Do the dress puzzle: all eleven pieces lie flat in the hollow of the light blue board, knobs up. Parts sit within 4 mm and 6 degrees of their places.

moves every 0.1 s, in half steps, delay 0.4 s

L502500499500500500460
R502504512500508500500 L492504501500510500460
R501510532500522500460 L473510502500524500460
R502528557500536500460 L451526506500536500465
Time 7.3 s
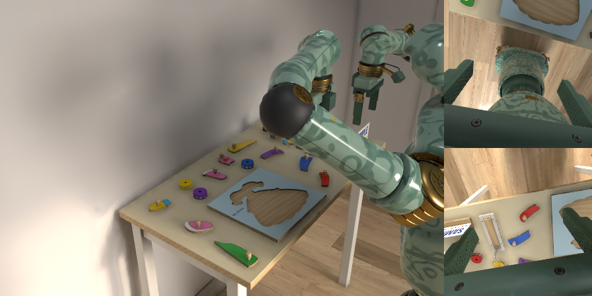C530 R597645546500600500441500419110e645610595 L548633490500600500560500580110e521583423

R501548577500542500460 L430546507500544500500
R502562589502544499465 L418560510500548500500
R501568592502544499500 L414566509500548500500
R503570591502544499500 L414570509499546503500
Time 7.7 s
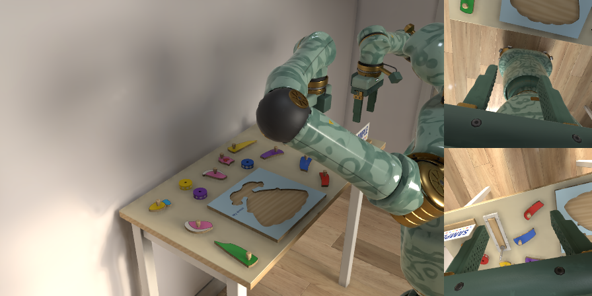C530 R597647550500600500433500426070e648611596 L544634491500600500569500572039e519585423

R504572588503544501500 L414572509501544502500
R502572585503542501500 L416572511501544502500
R502570578503540501500 L416572509501542502500
R502562566503536501500 L416572509501542502500
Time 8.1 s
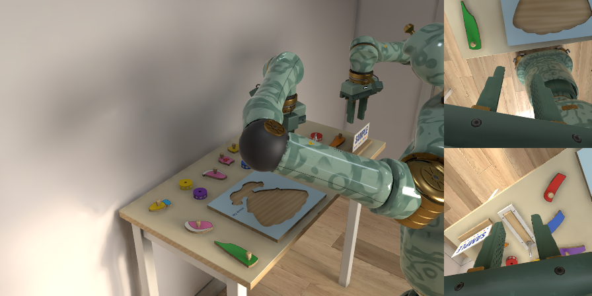C530 R597658566500600499415500447035e659619598 L530645493501600500587499549035e512599423

R503550546503530501500 L418574510500542500500
R501532525501520502500 L418574510501544502500
R499514509 L418574510501544502500
L418574510501544502500
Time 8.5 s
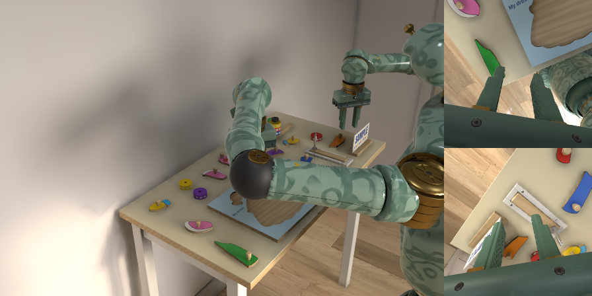C530 R597674585500600500402500479035e667626598 L510662495501600500599499516035e508615423

L418576510501544502500
L424574510501542502500
L431572509501542502500
R502498499 L447562507501536502500
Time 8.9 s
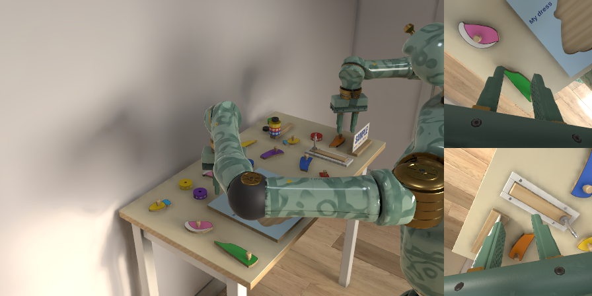C530 R597680590500600500400500491035e669630597 L492677498501600500599499484035e506629426

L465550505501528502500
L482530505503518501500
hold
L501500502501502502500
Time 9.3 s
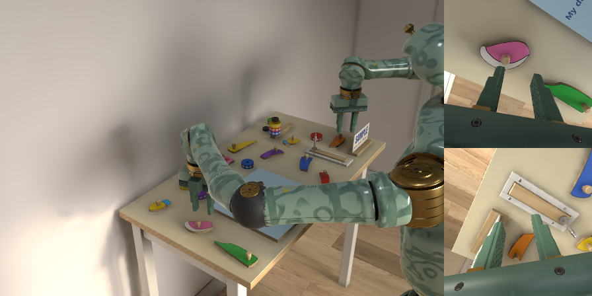C530 R597680590499600500400499490035e669630597 L478691499501600499591499459035e508640434

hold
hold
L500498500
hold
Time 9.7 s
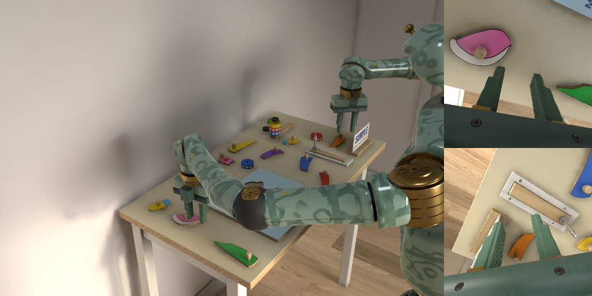C530 R597680590499600500400499490035e669629597 L473699500501600500584499446035e509644437

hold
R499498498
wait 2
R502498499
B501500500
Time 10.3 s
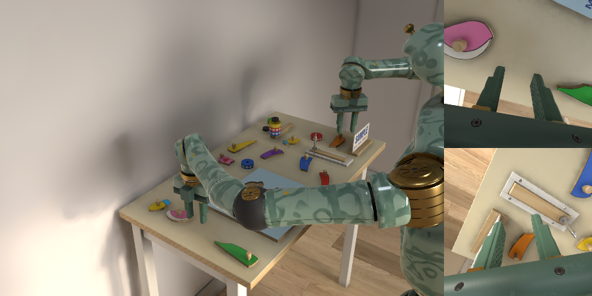C530 R597680590499600500400499490035e669629597 L473699500500600500584500446035e509644437

B504500499
B508500498
B512500497
B516499496
B518499496
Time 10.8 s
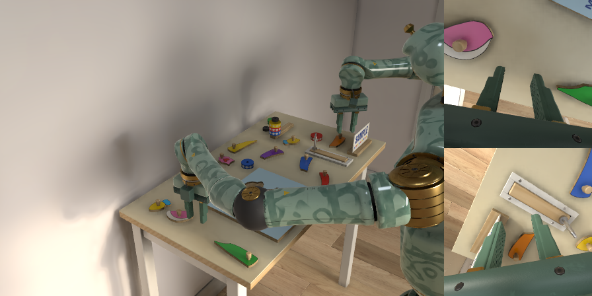C530 R597680590499600500400499490035e669629598 L473698500500600500584500446035e509644437

B519499496
B519499495
B519499495
B517500496
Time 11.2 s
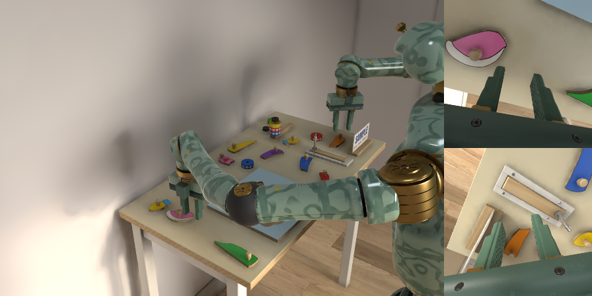C530 R594680593499600500400499491035e666629600 L470699504500600500584500445035e505644441

B515500497
B511500497
B507500498
hold
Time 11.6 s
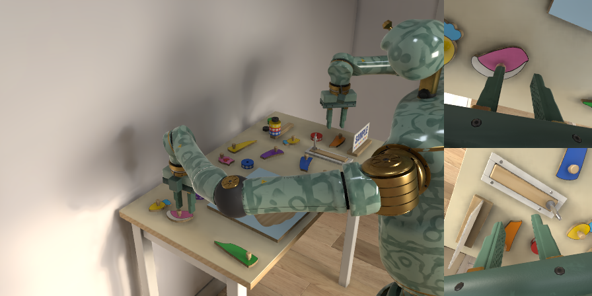C530 R590680599499600500400499493035e662629605 L465699512500600500583500444035e499644448

hold
hold
hold
hold
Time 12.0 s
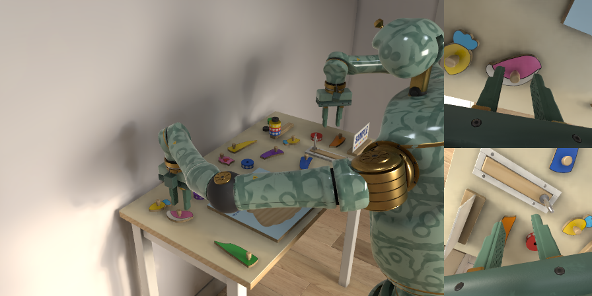C530 R587680603499600500400499493035e659629608 L461699517500600500582499443035e495644452

L498486501
L494474500
L494476502503500501500
L496488501
L497496499
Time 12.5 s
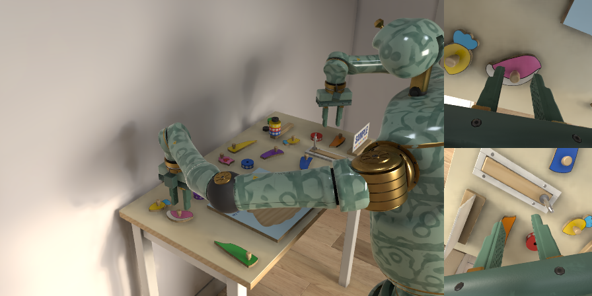C530 R587680602499600500400499493035e659629608 L461699516500600500582499443035e495644452

hold
hold
hold
hold
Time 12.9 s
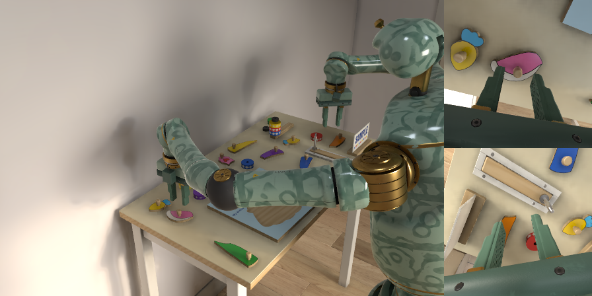C530 R587680602499600500400499493035e659629608 L460695517500600501582500443035e495642453

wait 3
L500520494
L498540488502500499492
L498550490
L500546496
L502528499
hold
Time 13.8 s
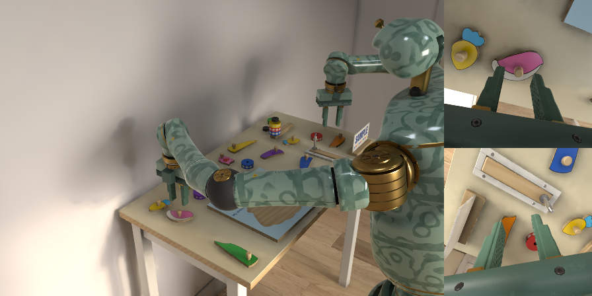C530 R587680602499600500400499493035e659629608 L460696516500600501582500443035e495643452

hold
L502498499500500500473
hold
hold
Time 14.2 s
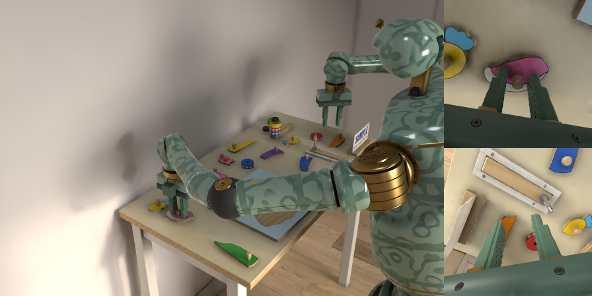C530 R587680602499600500400499493035e659629608 L460705515500600501583500443027e496648452

hold
hold
hold
L500474500500500500506
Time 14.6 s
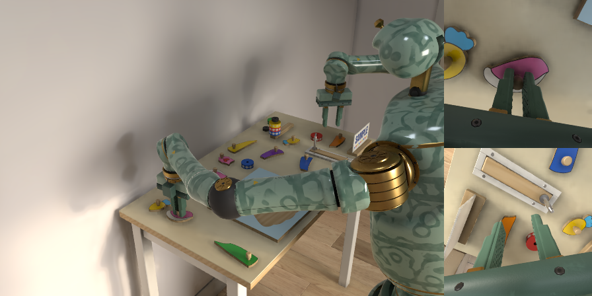C530 R587680602499600500400499493035e659629608 L460705515500600501583500444012e496648452

L504450500500496500500
L525444503500472500500
L550454509500446500500
L576466514500428500500
L592478516500422500500
L603486518500420500500
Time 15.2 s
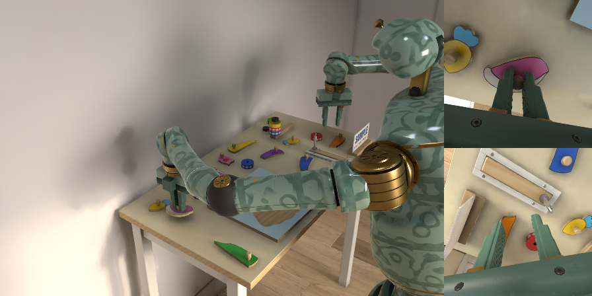C530 R587680602499600500400499493035e659629608 L460699515500600501584501446013e495646451

L605488518499420498500
L608490519499420498500
L609494521499420498500
L606498520499420498500
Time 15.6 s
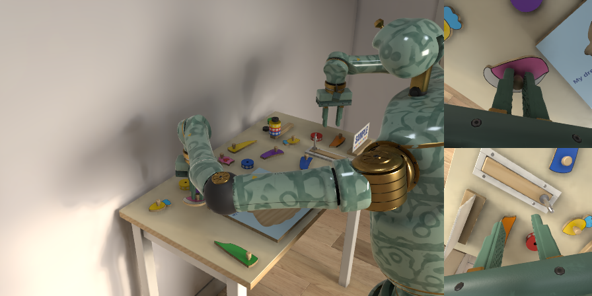C530 R587680602499600500400499493035e659629608 L474693518499600502599501487013e494641447

L601502519501420497500
L587510516502422499500
L569520512502432499500
L541534506501456497500
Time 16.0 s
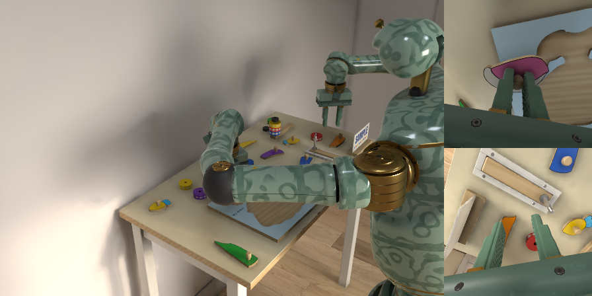C530 R587680602499600500400499493035e659629608 L496692522499600500590501543013e493636449

L516540502
L504530499
hold
hold
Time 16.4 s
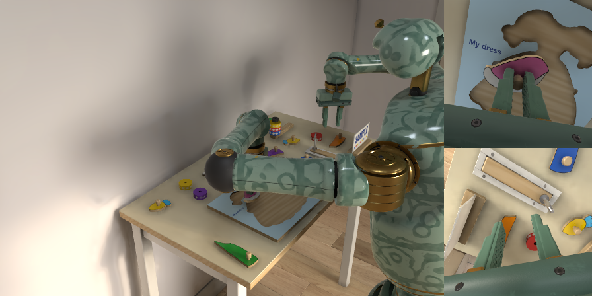C530 R587680602499600500400499493035e659629608 L514694525499600500556500583013e494632455

L500498500
hold
hold
L500504500
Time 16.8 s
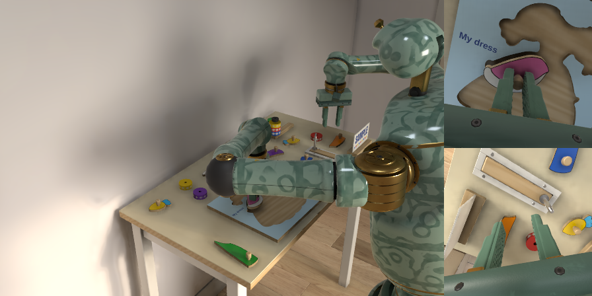C530 R587680602499600500400499493035e659629608 L516700525500600500549499587013e495635456

L499512498500502500500
L501516497
L501516497500502500500
L499512498
L497508499
hold
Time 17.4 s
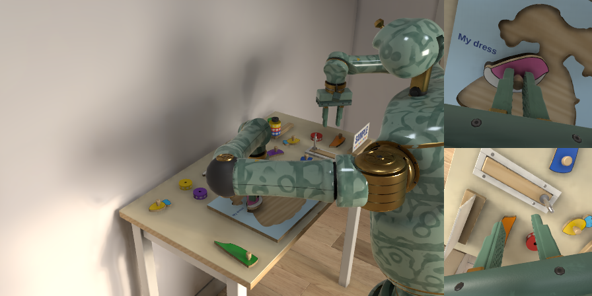C530 R587680602499600500400499493035e659629608 L515701525500600500549499587013e495636456

hold
hold
L499500498501500502511
hold
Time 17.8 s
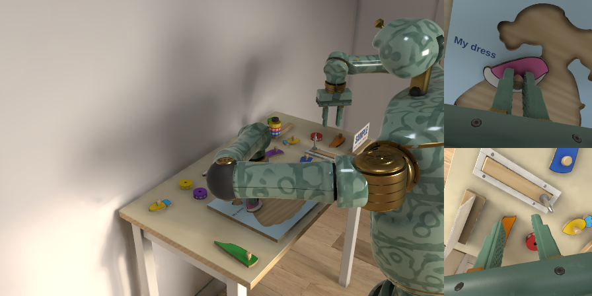C530 R587680602499600500400499493035e659629608 L515704525500600500550499586013e495638456

hold
L502498499
R496488501 L502484499
R490468508 L500462500
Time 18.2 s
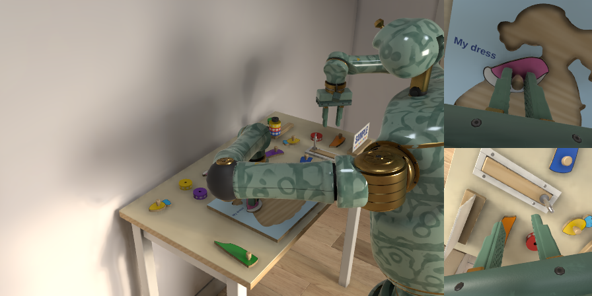C530 R587680602499600500400499493035e659629608 L515704525500600500550499586017e495638456

R470462522 L495444481500514500511
R444472543 L484440446499538498500
R425494556502500499500 L475446418497556499500
R418516559 L471454402498560501500
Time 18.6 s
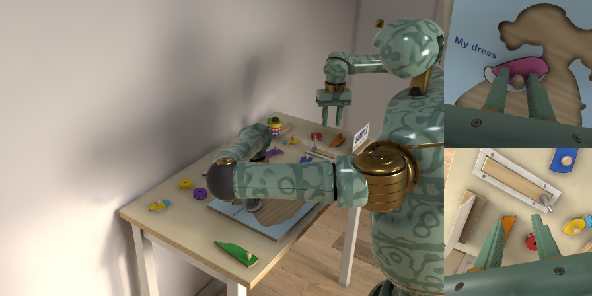C530 R587679603500600500400499493035e659629608 L515703525500600501550500586024e495637455

R421538558502500499500 L471458396498560501500
R427556556 L469462392497558499500
R441568546 L469466390497558499500
R459580533 L469468390497560499500
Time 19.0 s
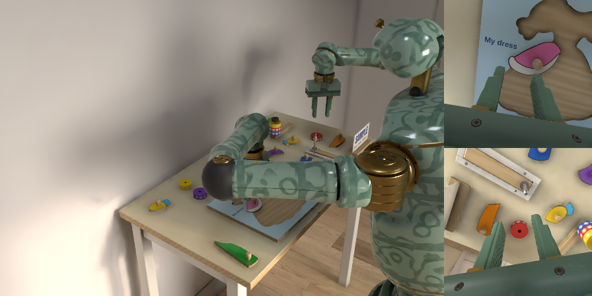C530 R577674610500600499400500493035e649627609 L512692515500600501569500573035e492631445

R479576517503500501500 L469472392497560499500
R492564507 L469476396497558499500
R498542501 L475486411498552501500
R502520499 L484498435498544501500
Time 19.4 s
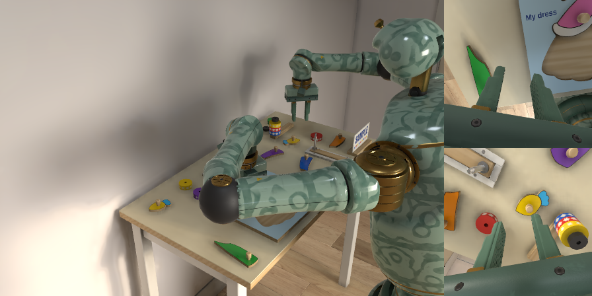C530 R563683620500600499400500493035e632630608 L507685497500600501590500543035e493629422

L489506461498530501500
L495504482
L500502494499504498500
hold
